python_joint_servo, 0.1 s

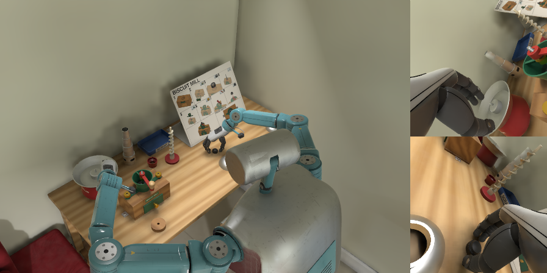R joints 92 55 -87 73 110 -50 -43, 627 -318 19, 0 0 -100, 63 78 0, 39, tips 15 20 124, 21 74 126, 4 73 125. L joints 116 56 -99 99 67 -35 17, 680 239 203, 44 0 -90, -74 57 -36, 40, tips 15 -19 124, 21 -74 125, 4 -74 125. Torso joints 173. Base. Camera -279 704 1290, 52 -55 -66, -71 -70 2
right.servo_j([1.600, 0.956, -1.526, 1.280, 1.915, -0.873, -0.749])
right.gripper.move(0.039)
right.move_thumb(0.015, 0.020, 0.124)
right.move_index(0.021, 0.074, 0.126)
right.move_middle(0.004, 0.073, 0.125)
left.servo_j([2.033, 0.984, -1.729, 1.728, 1.169, -0.606, 0.305])
left.gripper.move(0.040)
left.move_thumb(0.015, -0.019, 0.124)
left.move_index(0.021, -0.074, 0.125)
left.move_middle(0.004, -0.074, 0.125)
torso.move(0.173)
base.move(0.000, 0.000, 0.000)

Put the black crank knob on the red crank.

right.servo_j([1.593, 0.954, -1.525, 1.276, 1.915, -0.868, -0.753])
